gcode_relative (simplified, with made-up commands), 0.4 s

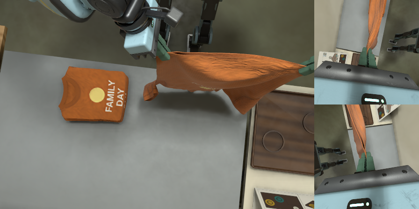R 436 -72 1336, 23 47 -85, 97 0 26, 3. L 432 241 1341, 22 -47 -85, -97 1 -26, 2. Base. Camera 627 -67 2002, -11 -1 -99, -12 99 0

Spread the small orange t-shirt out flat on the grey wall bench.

T1 G91 G1 X0.0 Y0.0 Z0.0 A0.0 B0.0 C0.0 S4.5
T2 G91 G1 X0.0 Y0.0 Z0.0 A0.0 B0.0 C0.0 S0.0
